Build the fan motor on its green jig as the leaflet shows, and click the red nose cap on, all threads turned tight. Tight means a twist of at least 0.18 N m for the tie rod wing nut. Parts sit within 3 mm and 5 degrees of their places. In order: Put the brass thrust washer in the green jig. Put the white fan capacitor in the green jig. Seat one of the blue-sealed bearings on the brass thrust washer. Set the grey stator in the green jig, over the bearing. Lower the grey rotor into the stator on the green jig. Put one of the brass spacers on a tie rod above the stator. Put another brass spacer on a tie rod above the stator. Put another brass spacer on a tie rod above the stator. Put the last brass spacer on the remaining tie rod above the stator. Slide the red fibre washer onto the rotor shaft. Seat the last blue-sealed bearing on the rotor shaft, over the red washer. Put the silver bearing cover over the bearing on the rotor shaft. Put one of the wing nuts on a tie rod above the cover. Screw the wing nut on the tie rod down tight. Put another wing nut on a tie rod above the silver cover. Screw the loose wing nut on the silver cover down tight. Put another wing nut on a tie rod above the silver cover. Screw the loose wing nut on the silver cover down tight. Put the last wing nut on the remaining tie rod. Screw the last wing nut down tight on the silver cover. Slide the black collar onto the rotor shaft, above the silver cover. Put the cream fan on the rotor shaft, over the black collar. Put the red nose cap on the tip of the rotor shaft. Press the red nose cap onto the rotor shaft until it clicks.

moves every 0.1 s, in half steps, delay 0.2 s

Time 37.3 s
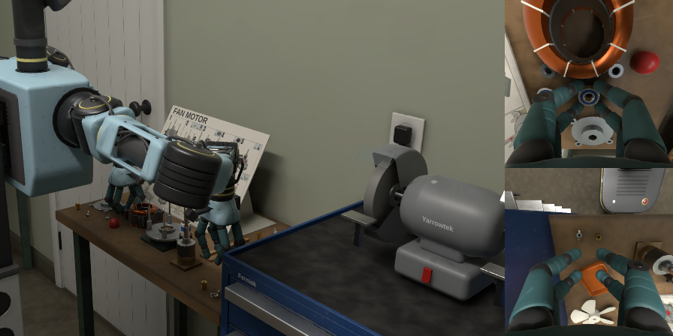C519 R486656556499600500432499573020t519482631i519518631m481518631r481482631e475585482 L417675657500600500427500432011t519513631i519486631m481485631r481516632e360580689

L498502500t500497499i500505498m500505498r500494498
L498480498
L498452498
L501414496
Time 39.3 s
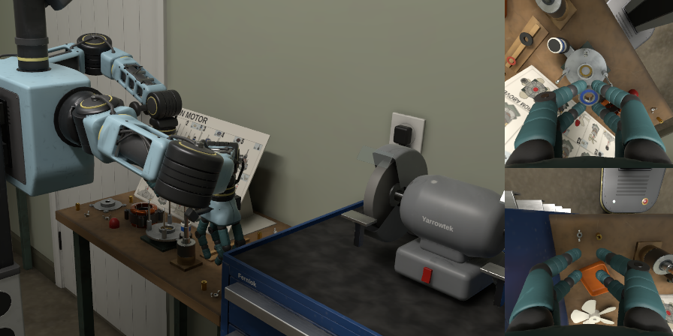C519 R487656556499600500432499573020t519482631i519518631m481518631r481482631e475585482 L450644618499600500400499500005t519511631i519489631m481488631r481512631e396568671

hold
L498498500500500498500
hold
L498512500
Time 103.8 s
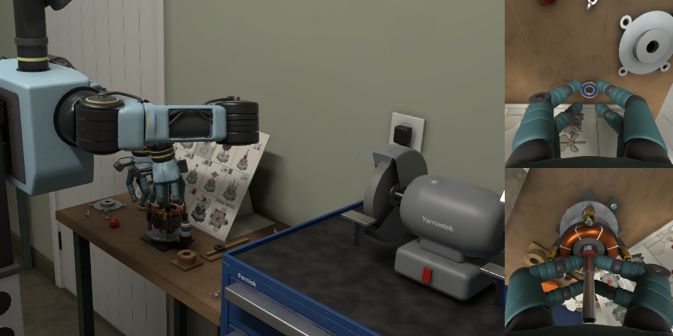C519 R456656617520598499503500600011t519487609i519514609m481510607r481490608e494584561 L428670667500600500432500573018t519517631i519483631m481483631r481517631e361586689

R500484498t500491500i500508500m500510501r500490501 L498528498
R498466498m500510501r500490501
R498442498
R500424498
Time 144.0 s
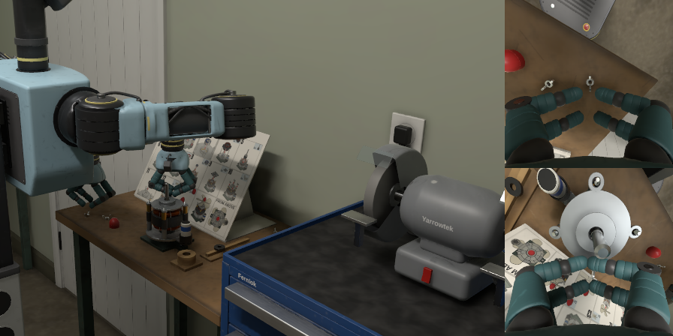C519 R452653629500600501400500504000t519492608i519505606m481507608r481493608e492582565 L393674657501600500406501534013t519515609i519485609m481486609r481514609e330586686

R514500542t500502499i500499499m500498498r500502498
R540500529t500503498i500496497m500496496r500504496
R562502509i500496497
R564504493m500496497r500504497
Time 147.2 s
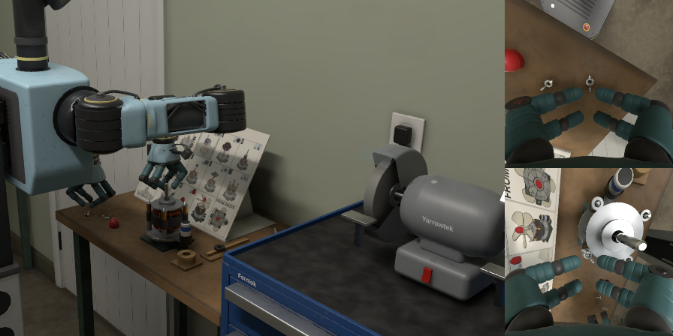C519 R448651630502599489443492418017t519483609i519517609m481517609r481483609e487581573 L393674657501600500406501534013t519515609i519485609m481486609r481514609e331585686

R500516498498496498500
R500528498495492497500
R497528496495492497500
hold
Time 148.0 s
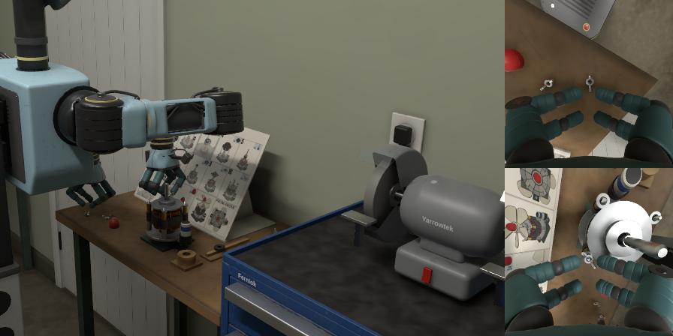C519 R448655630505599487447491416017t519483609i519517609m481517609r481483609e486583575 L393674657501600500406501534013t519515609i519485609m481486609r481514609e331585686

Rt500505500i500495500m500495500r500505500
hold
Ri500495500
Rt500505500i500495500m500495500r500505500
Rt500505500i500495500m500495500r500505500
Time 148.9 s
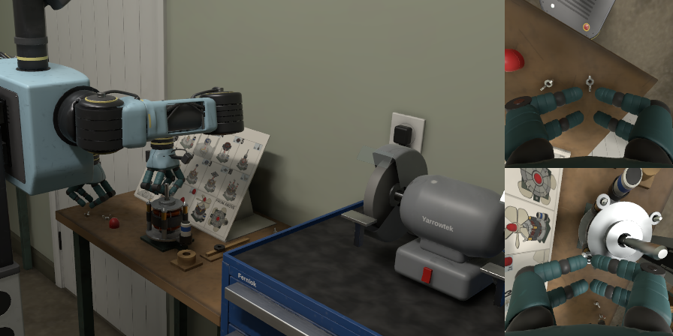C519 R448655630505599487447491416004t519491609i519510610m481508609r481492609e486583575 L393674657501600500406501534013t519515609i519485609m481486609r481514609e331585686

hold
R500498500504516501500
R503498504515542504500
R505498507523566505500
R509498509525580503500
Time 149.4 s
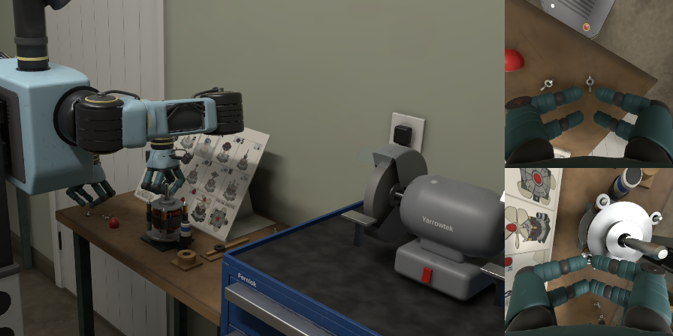C519 R448655630504599487445491417003t519491609i519510609m481506608r481494608e486583575 L393674657501600500406501534013t519515609i519485609m481486609r481514609e331585686

R511498507518586499500e513500480
R513498506510588499500t500504498i500494497m500497498r500503498e508498487
R513500504504588499500e503496495
R512500502502588500500t500505497i500493496m500496497r500504497e503502493
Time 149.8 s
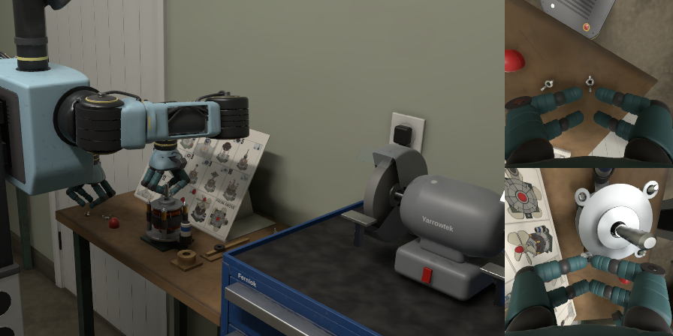C519 R449654632500600498417499444003t519491609i519510609m481507608r481494608e489583570 L393674657501600500406501534013t519515609i519485609m481486609r481514609e330586686

R514500500500588500500m500496496r500504496e503504493
R514500500500588500500t500506496i500492495m500495496r500505496e503506493
R512500498500572500500i500491495e502502498
R508500499500546500500i500491494m500494496r500506496e502500498
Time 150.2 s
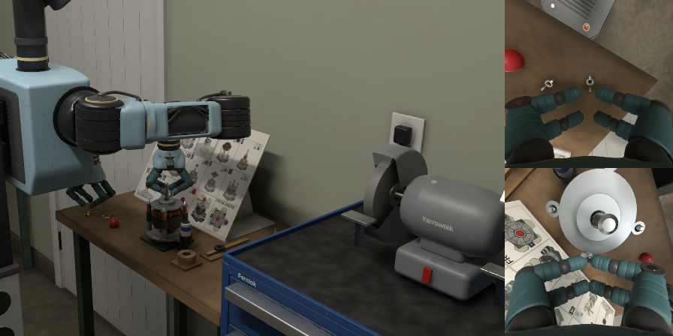C519 R451654633500600500400500496003t519491609i519510609m481506607r481494607e490583568 L393674657501600500406501534013t519515609i519485609m481486609r481514609e331585686

Rt500506495i500490493e500502500
hold
Rt500507494i500489492m500493494r500507494
hold
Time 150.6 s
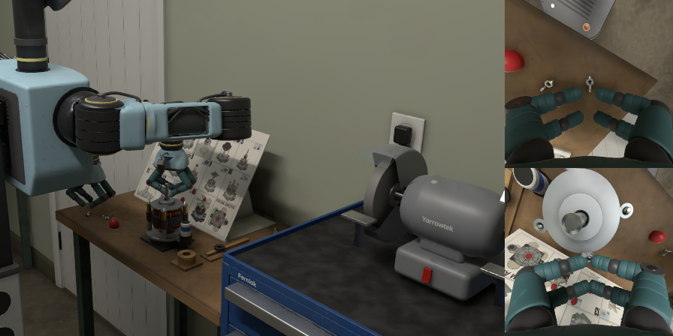C519 R452654633500600500402500521003t519491609i519510609m481506607r481494607e490583568 L393674657501600500406501534013t519515609i519485609m481486609r481514609e330586686

R502500498500506500500
R504500497500528500500t500508493i500487491m500492493r500508493
R508500497500554498500
R511500494498574498500t500509493i500486490m500491493r500509493
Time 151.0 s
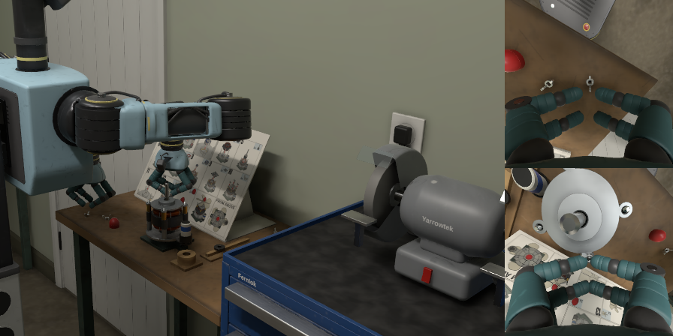C519 R452654633500600500403500523003t519491609i519510609m481506607r481495607e490584568 L393674657501600500406501534013t519515609i519485609m481486609r481514609e331585686

R513500492496584499500
R513500490492588497500t500510492i500486489m500490492r500510492e500500500
R510502488487584496500e495498509
R509502491488562498500t500511491i500485488m500489491r500511491
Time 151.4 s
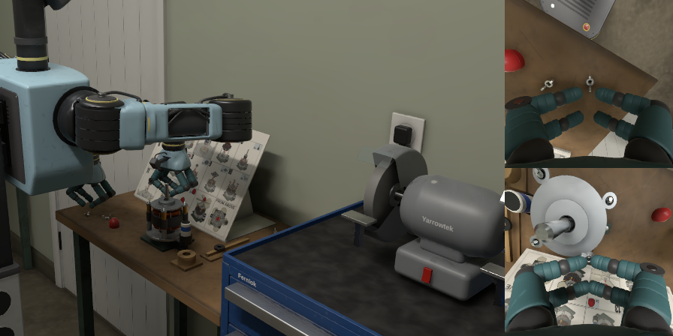C519 R454654632500600499416501554003t519491609i519510609m481505606r481495606e490584567 L393674657501600500406501534013t519515609i519485609m481486609r481514609e331585686

R505500493
Rt500512490i500484488m500488490r500512490
hold
Rt500513489i500483487m500487489r500513489
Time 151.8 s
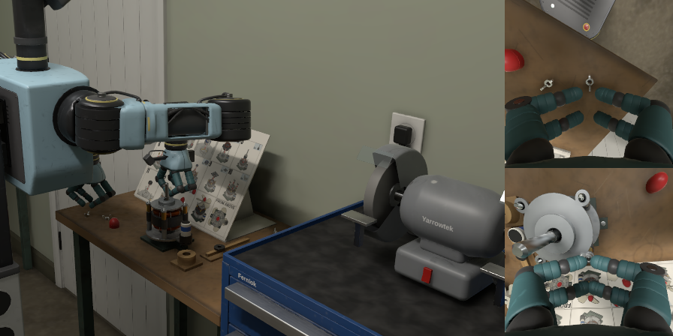C519 R455654631499600493441505581003t519491609i519509609m481505606r481495606e490584568 L393674657501600500406501534013t519515609i519485609m481486609r481514609e331585686

hold
Rt500507495i500491494m500493495r500507495 L499506496502496500500
Rt500499500i500500499m500501500r500499500 L497520496502492500500
R502498498t500498500i500502500m500502500r500498500 L497530494502492502500
R502496498t500495500i500504500m500504500r500496500 L497532496500494502500
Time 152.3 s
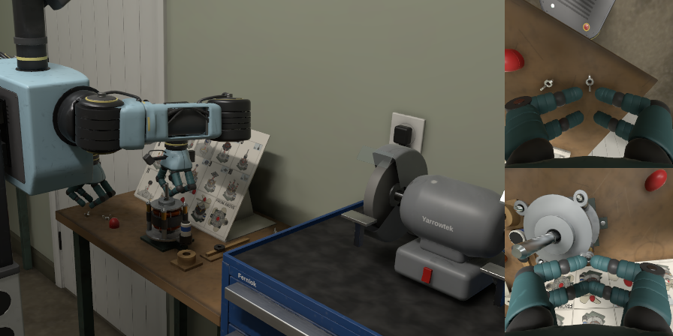C519 R455654631499600492442506581003t519491609i519510609m481505607r481495607e490584568 L393674657501600500406501533013t519515609i519485609m481486609r481514609e331586686

R502486498t500493500i500507500m500507500r500493500 L497526496
R500468498t500493500i500507500m500507501r500492501
R500462498t500497500i500506500m500506502
Ri500501500r500496502
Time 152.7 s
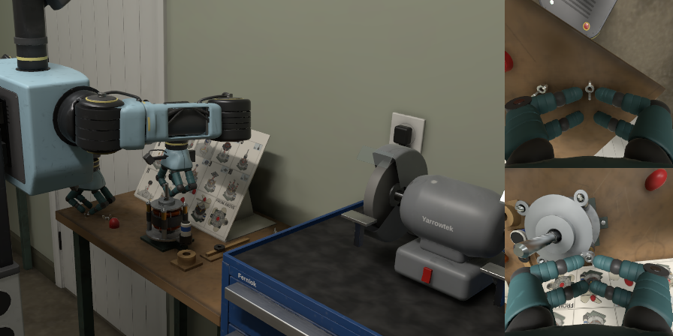C519 R455653631499600492443506582014t519485609i519515609m481510607r481490607e490583568 L393679657500600500405500530013t519515609i519485609m481486609r481514609e333588687

R499486496t500502500i500499500m500503501r500498501
Rt500501500i500498500
hold
Ri500499500
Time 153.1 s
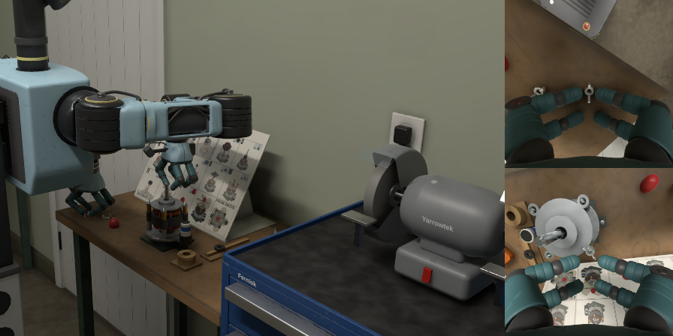C519 R455649631499600492443506582018t519483609i519518609m481515609r481485609e490582568 L392680656500600500405500530013t519515609i519485609m481486609r481514609e333588687

hold
Rt500495507i500505507m500505507r500494507
Rt500480518i500520519m500520519r500479519
Rt500463521i500538522m500539522r500461522
Rt500458514i500540516m500541516r500459516
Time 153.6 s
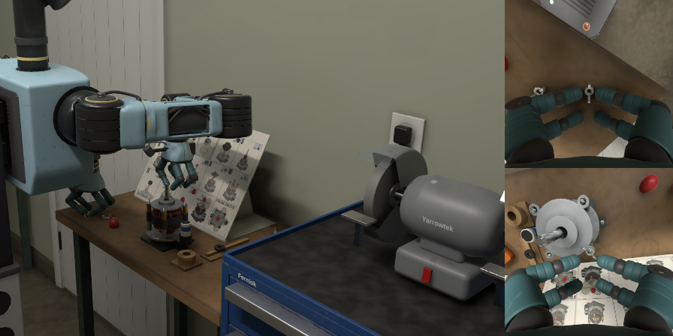C519 R455649631499600492443506582021t519481613i519518612m481518612r481482612e490582568 L392680656500600500405500530013t519515609i519485609m481486609r481514609e333588687

Rt500471505i500534506m500534506r500466506
Rt500484500
hold
hold
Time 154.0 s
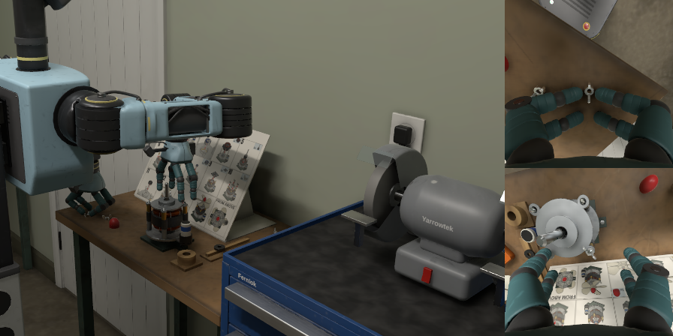C519 R455649631499600492443506582106t519438631i519560632m481561632r481440632e490582568 L392680656500600500405500530013t519515609i519485609m481486609r481514609e333588687

R507488493500508500500t500505500i500494500m500494500r500506500 Lt500496501i500505500m500505500r500495500
R517476490502516500500t500512500i500488500m500488500r500512500
R524464486502522500500m500488500r500512500 Lt500495500i500505500m500505500r500495500
R530462486502526500500t500511500i500490500m500489500r500511500 Lt500495500i500505500m500505500r500495500
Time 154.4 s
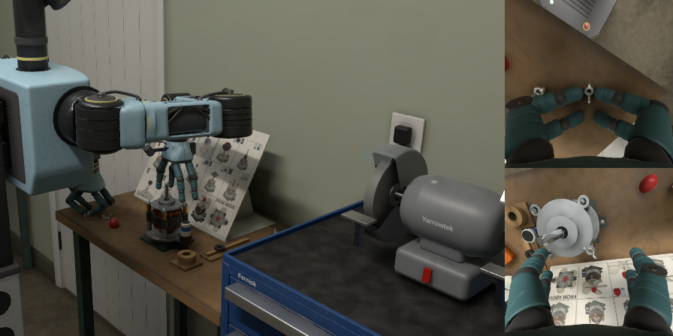C519 R456648631499600492445506583110t519437631i519563632m481563631r481437631e490582568 L392680657500600500405500530010t519513609i519487609m481487609r481512609e333588687

R538460483500534500500t500511500i500490500m500489500r500511500 Lt500495500i500505500m500505500r500495500
R544460480500540500500t500511500i500489500m500489500r500512500 Lt500499500i500501500m500503500r500497500
R551460477502546498500t500511500i500489500m500489500r500511500 Lt500499498i500503497m500501498r500499498
R555464474502550498500t500511500i500490500m500489500r500511500 Lm500501497r500498497
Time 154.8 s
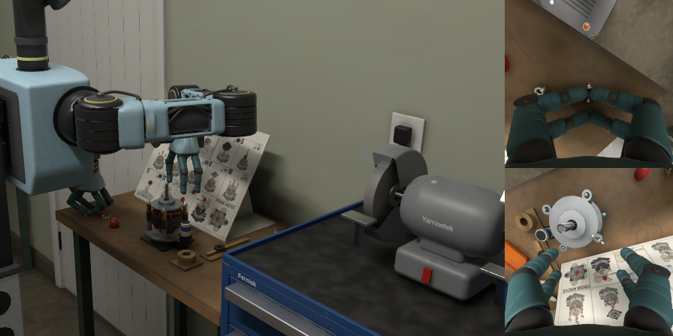C519 R461642629498600493459505591082t519452631i519550632m481549632r481451631e493580563 L392679656500600500405500530002t519509610i519491610m481493609r481507609e333588687

R557470474502552498500t500511500i500489500m500489500r500511500e516480453 L500500498t500497498i500505497m500503497r500497497
R557478474502552500500t500511500i500489500m500489500r500512500 L500498498
R557484474502552498500t500512500i500489500m500489500r500512500 L500496498i500504498m500503499
R557488474502552498500t500512500i500488500m500488500r500512500 L500494498
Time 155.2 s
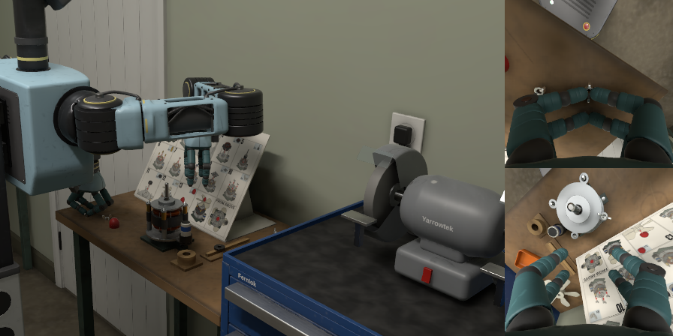C519 R470637625497600495485505599057t519465631i519538632m481537632r481463631e495577556 L392680656500600500405500530002t519509609i519491609m481493608r481506608e333588687

R557492474502552498500t500513500i500487500m500487500r500512500 L500494498
R557496474502552498500t500506499i500487499m500487499r500511499 L500490498
R557498474502552498500t500505499i500493499m500494499r500506499 L502466498
R557498474500552498500i500494500m500495500r500505500 L503436495500502500500
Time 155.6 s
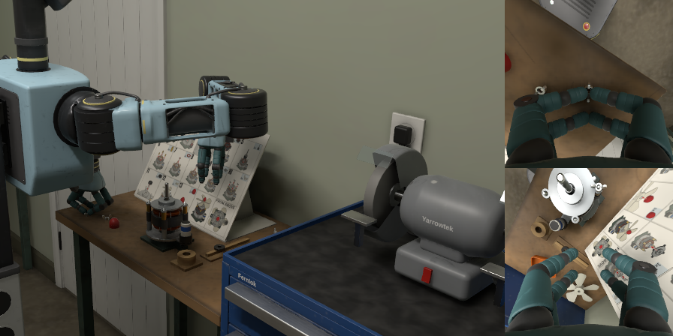C519 R479635621497600497515503599029t519480632i519525632m481524632r481477631e497576549 L392679656500600500405500530002t519509609i519491609m481494608r481506608e333588687

R557498474500552498500t500504500i500496499m500496499r500504499 L510400497500504500500
R557500474502552498500t500501500i500497500m500498500r500502500 L516376498500508500500
R557504474502554498500t500503500i500495499m500495499r500504499e503500467 L527360504500508500500e492456501
R557508474502552498500t500499500i500499500m500500501r500500501e502500471 L533354505500510500500e504450501
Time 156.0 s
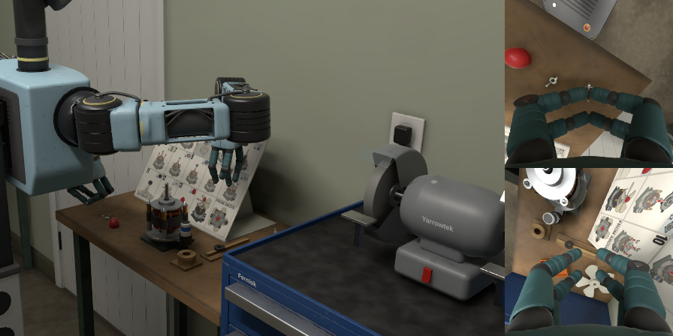C519 R489635617497600498543503590018t519484631i519518631m481517631r481483631e499576543 L394668656500600500405500531002t519509609i519491609m481494608r481506608e330585686

R557510474500552498500m500501500e501498476 L540356496500516500500e525448507
R557514476499552496500 L542364480500528500500e546446508
R555520476499552496500m500501500r500499500 L552386452500546502500
R555528476499550496500i500501500 L565416428500566502500
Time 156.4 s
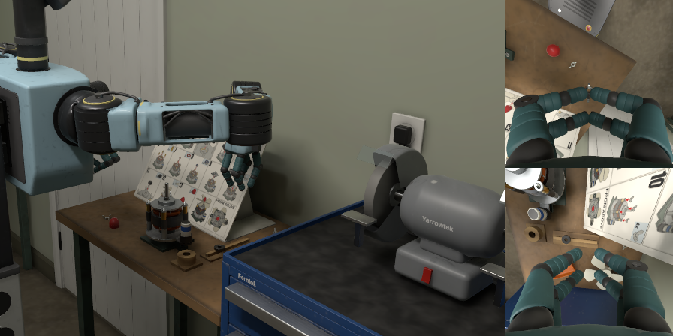C519 R498636613497600499568502573016t519483631i519516631m481516631r481484631e499576538 L399645657501600500407501537002t519509609i519491609m481494608r481506608e329578686

R551536475500548498500 L587450417500580502500
R549538477502546498500 L607476416500590500500
R542538480502538498500 L622490418500594500500
R534534483500532498500 L626498420498594500500e666488471
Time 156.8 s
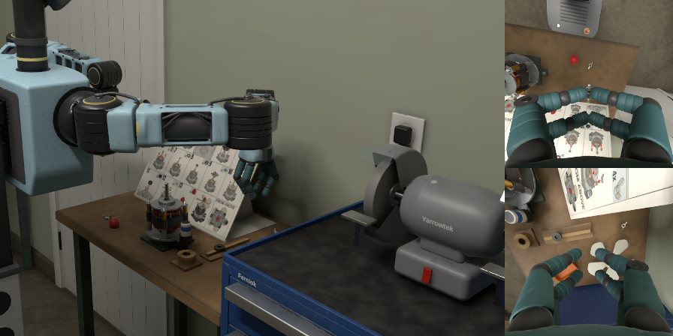C519 R507641610499600499586501551017t519483631i519517631m481517631r481483631e499578535 L410632647500600501426499568002t519509609i519491609m481494608r481506608e344569688

R525530488500524498500 L628500419498594498500e656494458
R519526489500520498500 L628500419498594498500
R511518492 L628500421500596498500
L626502422500596498500
